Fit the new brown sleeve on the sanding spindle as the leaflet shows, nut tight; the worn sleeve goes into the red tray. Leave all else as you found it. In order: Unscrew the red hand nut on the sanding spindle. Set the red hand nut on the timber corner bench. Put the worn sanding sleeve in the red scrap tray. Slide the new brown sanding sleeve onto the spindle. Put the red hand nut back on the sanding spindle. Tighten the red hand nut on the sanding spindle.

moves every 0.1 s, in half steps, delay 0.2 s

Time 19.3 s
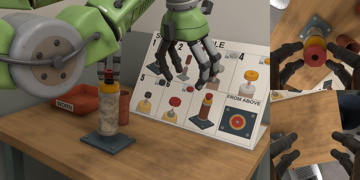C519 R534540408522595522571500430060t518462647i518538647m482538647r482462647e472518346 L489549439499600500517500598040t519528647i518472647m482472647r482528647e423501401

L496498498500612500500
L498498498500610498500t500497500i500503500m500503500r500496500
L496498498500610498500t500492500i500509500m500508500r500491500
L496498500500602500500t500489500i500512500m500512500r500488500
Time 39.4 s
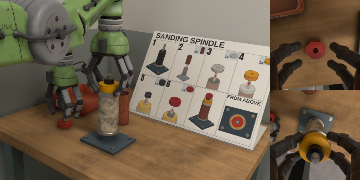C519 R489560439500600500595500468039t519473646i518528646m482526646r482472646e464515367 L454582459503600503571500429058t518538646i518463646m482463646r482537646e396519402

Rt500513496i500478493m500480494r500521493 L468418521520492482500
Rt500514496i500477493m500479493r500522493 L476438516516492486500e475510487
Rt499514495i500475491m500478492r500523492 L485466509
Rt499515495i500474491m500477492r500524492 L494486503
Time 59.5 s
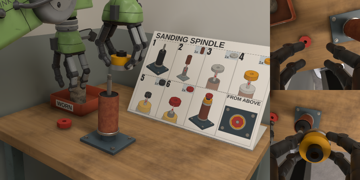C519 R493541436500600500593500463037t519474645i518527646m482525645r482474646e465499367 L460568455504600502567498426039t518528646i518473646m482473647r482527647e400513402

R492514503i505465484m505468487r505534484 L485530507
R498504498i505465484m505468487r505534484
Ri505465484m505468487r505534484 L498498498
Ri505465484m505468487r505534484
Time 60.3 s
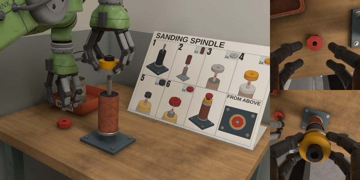C519 R489545439500600500594500467037t519474645i518527646m482525645r482474646e464500367 L455579458500600500570500428044t518530647i518470647m482470647r482530647e399516404

Ri505465484m505468487r505534484
Ri505465484m505468487r505534484 L498498498
Ri505465484m505468487r505534484
Ri505465484m505468487r505534484 L498498498
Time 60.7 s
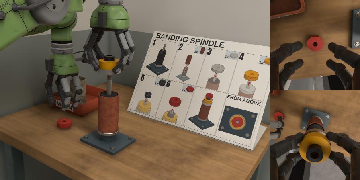C519 R489545439500600500594500467037t519474645i518527646m482525645r482474646e464500367 L455579458500600500570500428044t518530647i518470647m482470647r482530647e399516404

R498500498i505465484m505468487r505534484
R498502498i505465484m505468487r505534484
R498506498i505465484m505468487r505534484
R498508498i505465484m505468487r505534484
R498508498i505465484m505468487r505534484
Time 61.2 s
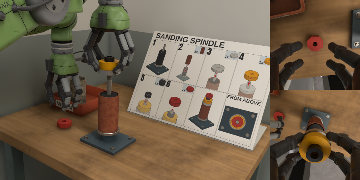C519 R489546439500600500594500467037t519474645i518527646m482525645r482474646e464500367 L455579458500600500570500428044t518530647i518470647m482470647r482530647e399516404

R498508498i505465484m505468487r505534484
R498506498i505465484m505468487r505534484
Ri505465484m505468487r505534484
Ri505465484m505468487r505534484
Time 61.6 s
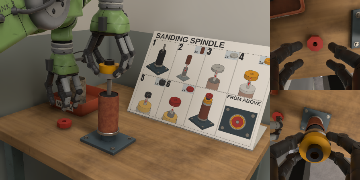C519 R489548439500600500594500467037t519474645i518527646m482525645r482474646e464502367 L455579458500600500570500428044t518530647i518470647m482470647r482530647e399516404

Ri505465484m505468487r505534484
Ri505465484m505469487r505534484
R496500498i505465484m505469487r505534484 L498512498
R496502498i505465484m505468487r505534484 L498536498
R498512498i505465484m505468487r505534484 L498554498
R498524498i505465484m505468487r505534484 L498556498
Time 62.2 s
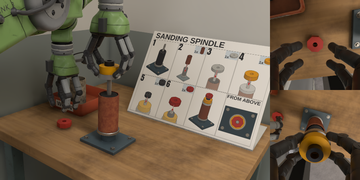C519 R489549439500600500594500467037t519474645i518527646m482525645r482474646e464502367 L455583458500600500570500428044t518530647i518470647m482470647r482530647e399518404

R498534496i505465484m505468487r505534484 L498548498t500494500i500506500m500506500r500494500
R496536498i505465484m505468487r505534484 L496540498t500488500i500512500m500512500r500488500
R496534498i505465484m505468487r505534484 L496528498t500487500i500513500m500513500r500487500
R496530498i505465484m505468487r505534484 Lt500495498i500506498m500506498r500494498
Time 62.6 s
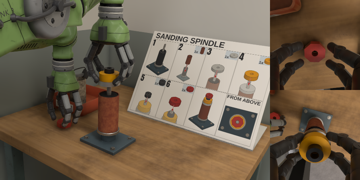C519 R489555439500600500594500467037t519474645i518527646m482525645r482474646e464506367 L455594458500600500570500428033t518524647i518475647m482475647r482525647e400521405

R496522496t499511496i503481494m503483495r503518494 Lt500489496i500516494m500516494r500484494
R496510498500498500500t500499500i500499500m500499500r500501500 Lt500482492i500526488m500527488r500474488
Ri500501500m500501500r500499500 Lt500479490i500529485m500530485r500470485
R496498498500500500500t500499500i500501500m500501500r500499500 Lt500479490i500529485m500530485
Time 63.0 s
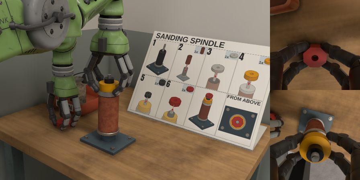C519 R489560439500600500595500467039t519473645i518528646m482526646r482473646e464509366 L455595458500600500570500428019t518518646i518482646m482482646r482518646e400522404

Rt500499500i500501500m500501500r500499500 Lt500481491i500527487m500528486r500472486
Rt500498500i500501500m500501500r500498500
Rt500491500i500508500m500509500r500490500
Rt499489500i500509500m500511500r500489500
Rt499493501i500508500m500509500r500493500
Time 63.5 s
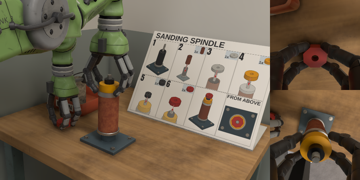C519 R489560439500600500595500468045t519471646i518532646m482529646r482471646e464509366 L455595458500600500570500428018t519517645i518483645m482483645r482518645e400522404

Rt500498501i500502500m500503500
hold
hold
R500498498i500499500
hold
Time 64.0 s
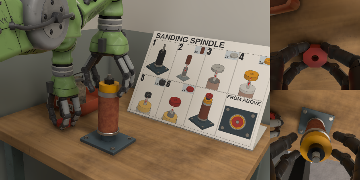C519 R489560439500600500595500467061t519462647i518539646m482539646r482462646e464509366 L455595458500600500570500428018t519517645i518483645m482483645r482518645e400522404

R500498496
hold
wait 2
R498482498 L498466498
R498462498 L500430498
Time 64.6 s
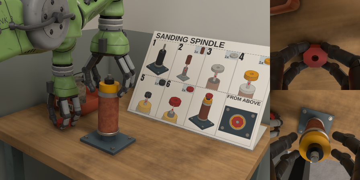C519 R489560439500600500595500467061t519462647i518539646m482539646r482462646e464509366 L455595458500600500570500428018t519517645i518483645m482483645r482518645e400522404

R498440498e503482510 L502400498500498500500
R500430496 L505390494e506462505
R513424487502506498500e505480511 L513386489498498500500t499482492i501528487m501528486r501472486e514454505
R533426475505510494500 L524388482498498500500
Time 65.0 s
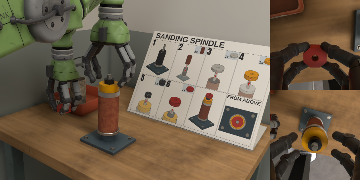C519 R489550438500600501595500467061t519462647i518539646m482538646r482462646e464504367 L455578458500600501570500429018t519517645i518483645m482483645r482518645e399516404

R557454458509516493500e511482467 L539392476498496502500i501527487m501528486r501472486e516462506
R574482445511522491500e513506455 L552398467500494502500i501527487m501528486r501472486
R583500438513524489500 L564406462500492502500i501527487m501528486r501472486
R585502438513524489500 L573414457500490502500i501527487m501528486r501472486
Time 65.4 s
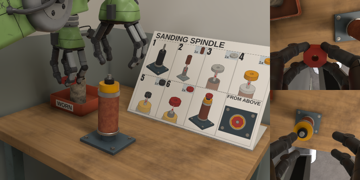C519 R500540431505600506590498457061t519462647i518538646m482538646r482462646e466503361 L463556454501600501572500431018t519517645i518483645m482483645r482518645e405507404

R585502438513524489500 L581434452498490500500i501527487m501528486r501472486e557414494
R585504438513524489500e508514481 L586456448498490500500i501527487m501528486r501472486e559434492
R583504440515524491500e508506481 L579480452500490500500i502527487m502528486r502472486e557462492
R576504441517522492500 L564502460500492498500i502527487m502528486r502472486
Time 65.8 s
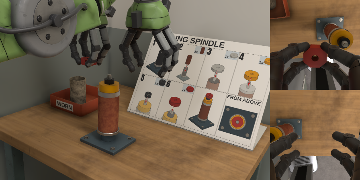C519 R519540419514598515581497442061t519462647i518538646m482538646r482462646e469509351 L480542445500600500577500436018t519517645i518483645m482483645r482518645e416492402

R563500452515518491500 L539518476t498482492i502527487m502528486r502472486
R544500462509514493500 L515526489500498498500i502527487m502528486r502472486
R522498480504508496500 L500520498i502527487m502528486r502472486
Li502527487m502528486r502472486
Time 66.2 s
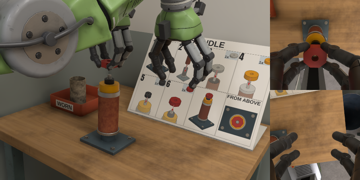C519 R533541409521595522573500431061t519462647i518538646m482538646r482462646e470512345 L490545439499600500579500439018t519517645i518483645m482483645r482517645e422490401

Li502527487m502528486r502472486
Li502527487m502528486r502472486
L496498498i502527487m502528486r502472486
Li502527487m502528486r502472486
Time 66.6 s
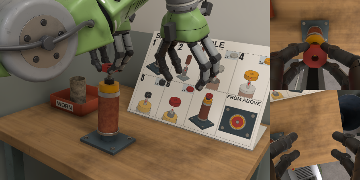C519 R534541408521595522572500431061t519462647i518538646m482538646r482462646e470513344 L489546439500600500580500439018t519517645i518483645m482483645r482517645e422491401

L496500498i502527487m502528486r502472486
L496502498i502527487m502528486r502472486
L494506499i502527487m502528486r502472486
L494508499i502527487m502529486r502472486
